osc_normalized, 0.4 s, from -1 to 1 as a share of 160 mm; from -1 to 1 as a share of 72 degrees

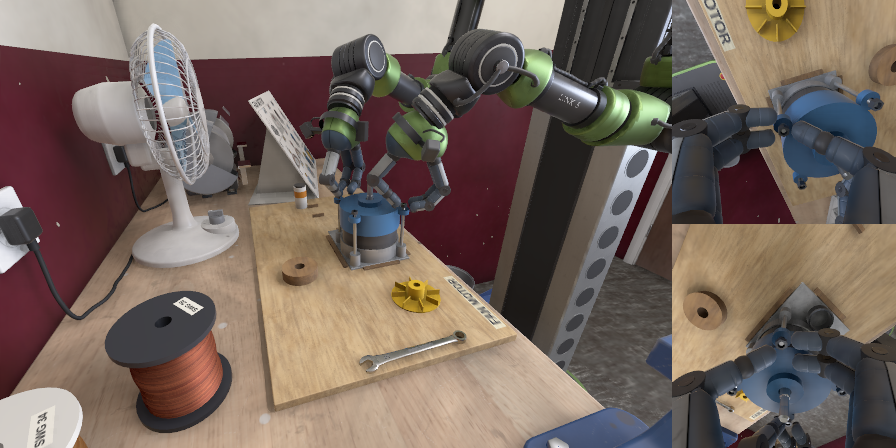R 544 44 113, 4 3 -100, -71 -71 -5, 13, tips 0 -15 129, 12 15 131, -12 14 130. L 467 136 111, 10 -4 -99, 92 -38 11, 13, tips 0 16 129, 12 -14 130, -12 -15 131. Base. Camera 721 562 322, -27 -86 -44, -95 32 -3

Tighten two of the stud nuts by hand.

[-0.005, -0.013, 0.000, 0.005, 0.004, 0.363, 0.79, 0.000, 0.000, 0.000, 0.000, 0.000, 0.000, 0.000, 0.000, 0.000, 0.000, 0.000, 0.000, 0.000, 0.000, 0.000, 0.79, 0.000, 0.000, 0.000, 0.000, 0.000, 0.000, 0.000, 0.000, 0.000, 0.000, 0.000, 0.000]
